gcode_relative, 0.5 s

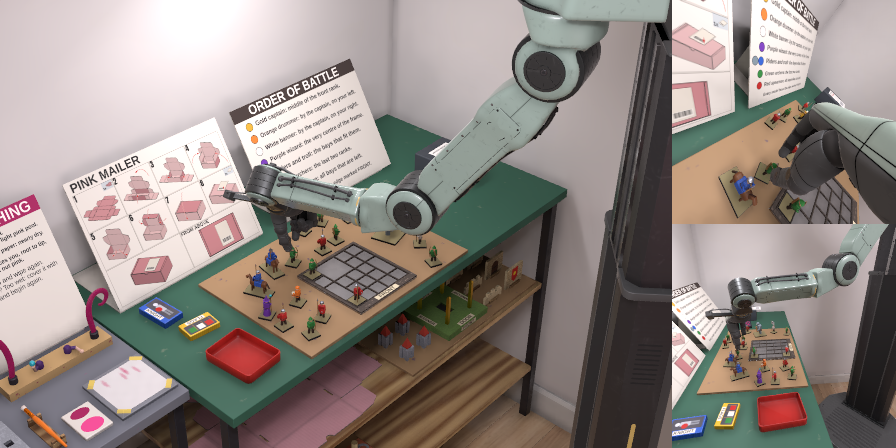R 572 -356 80, -3 -5 -100, -34 -94 6, 9, tips 19 36 149, 21 76 150, 8 53 90, -13 49 80. Base. Camera 287 1518 1370, 8 -83 -55, -100 -9 -1

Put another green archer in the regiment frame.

G91 G1 X0.1 Y-1.2 Z-22.0 A0.0 B0.0 C0.0 S9.7
